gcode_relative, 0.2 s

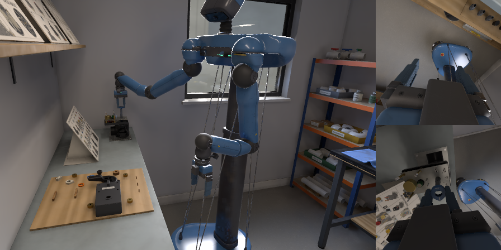R 341 -779 1102, 0 0 -100, -97 25 0, 34. L 300 234 940, 0 0 -100, 0 -100 0, 94. Base. Camera 887 1021 1541, -52 -80 -30, -85 53 4

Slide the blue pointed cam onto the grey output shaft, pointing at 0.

T1 G91 G1 X0.0 Y0.0 Z0.0 A0.0 B0.0 C0.0 S0.0
